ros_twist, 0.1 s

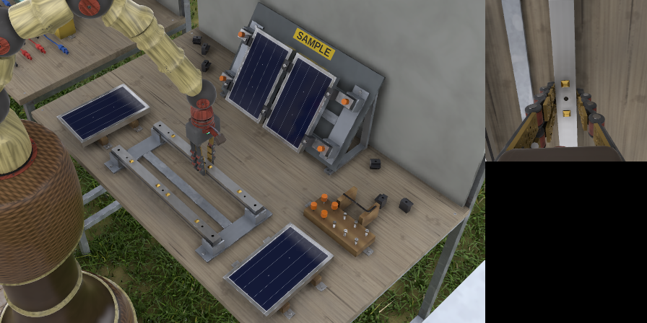R 394 -420 57, 1 1 -100, 95 -31 0, 30. Base. Camera -705 -1176 1475, 60 34 -73, 49 -87 0

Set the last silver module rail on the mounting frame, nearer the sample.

twist: {linear: {x: 0.000, y: 0.000, z: 0.000}, angular: {x: 0.00, y: 0.00, z: 0.00}}
gripper: {position: 0.000}
cmd_vel: {linear: {x: 0.000, y: 0.000}, angular: {z: 0.00}}
